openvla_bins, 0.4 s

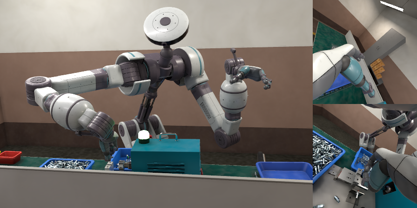R -202 241 1519, 6 92 38, 17 -39 91, 0, tips 24 46 133, 28 70 135, 8 56 78. L 410 -97 1510, -41 46 -79, -91 -11 41, 119, tips 21 13 152, 30 -130 154, 6 -130 154. Camera 720, -4 -97 -25

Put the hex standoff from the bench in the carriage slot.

127 146 140 128 134 130 1 128 128 128 128 128 128 128 128 128 128 128 128 128 128 128 255 128 128 128 128 128 128 128 128 128
